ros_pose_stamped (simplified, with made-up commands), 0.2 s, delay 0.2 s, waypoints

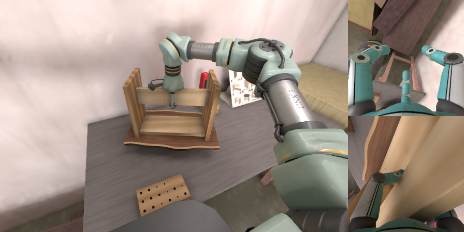R 585 -219 1070, -1 0 -100, 91 -41 -1, 0, tips 0 -9 145, 5 1 145, -4 1 146. L 368 748 1120, -2 2 -100, 59 81 0, 75, tips 0 45 146, 39 -23 146, -39 -23 146. Base. Head -22 41. Camera 111 -31 1449, 70 -29 -66, -38 -93 0
right_pose: {position: {x: 0.5852, y: -0.2194, z: 1.0701}, orientation: {x: -0.841, y: -0.541, z: 0.003, w: 0.001}}
right_gripper: {position: 0.0000}
right_thumb: {thumb_x: 0.0000, thumb_y: -0.0094, thumb_z: 0.1448}
right_index: {index_x: 0.0050, index_y: 0.0012, index_z: 0.1446}
right_middle: {middle_x: -0.0040, middle_y: 0.0012, middle_z: 0.1460}
left_pose: {position: {x: 0.3676, y: 0.7483, z: 1.1199}, orientation: {x: -0.310, y: -0.950, z: -0.006, w: 0.013}}
left_gripper: {position: 0.0745}
left_thumb: {thumb_x: 0.0000, thumb_y: 0.0449, thumb_z: 0.1462}
left_index: {index_x: 0.0392, index_y: -0.0228, index_z: 0.1462}
left_middle: {middle_x: -0.0395, middle_y: -0.0227, middle_z: 0.1464}
base: {forward: 0.0000, left: 0.0000, turn_left: 0.000}
head: {pan: -0.385, tilt: 0.708}

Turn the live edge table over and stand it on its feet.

right_pose: {position: {x: 0.5835, y: -0.2189, z: 1.0850}, orientation: {x: -0.843, y: -0.537, z: 0.005, w: 0.004}}
right_gripper: {position: 0.0504}
right_thumb: {thumb_x: 0.0000, thumb_y: 0.0216, thumb_z: 0.1200}
right_index: {index_x: -0.0317, index_y: -0.0180, index_z: 0.1040}
right_middle: {middle_x: 0.0357, middle_y: -0.0203, middle_z: 0.0997}
left_pose: {position: {x: 0.3658, y: 0.7484, z: 1.1205}, orientation: {x: -0.310, y: -0.951, z: -0.005, w: 0.012}}
left_gripper: {position: 0.0744}
left_thumb: {thumb_x: 0.0000, thumb_y: 0.0451, thumb_z: 0.1462}
left_index: {index_x: 0.0391, index_y: -0.0226, index_z: 0.1462}
left_middle: {middle_x: -0.0397, middle_y: -0.0230, middle_z: 0.1464}
base: {forward: -0.0081, left: -0.0151, turn_left: 0.002}
